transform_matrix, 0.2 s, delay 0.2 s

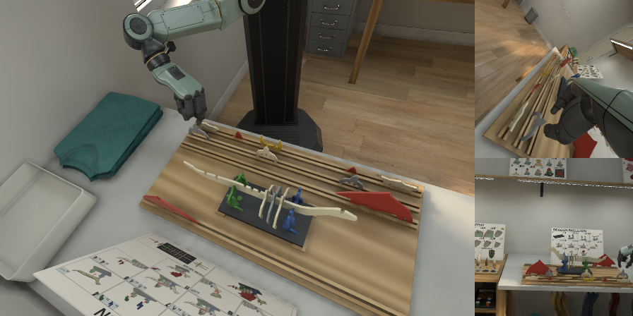R 460 -238 123, 31 -8 -95, 40 91 5, 13, tips 20 34 149, 21 79 150, 8 52 89, -13 49 80. Base. Camera 936 26 656, -52 -17 -84, -10 99 -14
matrix: -0.863 0.400 0.307 0.460 0.396 0.915 -0.081 -0.238 -0.314 0.052 -0.948 0.123; gripper: 0.013; thumb: 0.020 0.034 0.149; index: 0.021 0.079 0.150; middle: 0.008 0.052 0.089; ring: -0.013 0.049 0.080
base: 0.000 0.000 0.000

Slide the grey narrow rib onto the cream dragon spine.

matrix: -0.864 0.402 0.304 0.460 0.397 0.914 -0.083 -0.238 -0.311 0.049 -0.949 0.120; thumb: 0.020 0.033 0.149; ring: -0.013 0.048 0.079
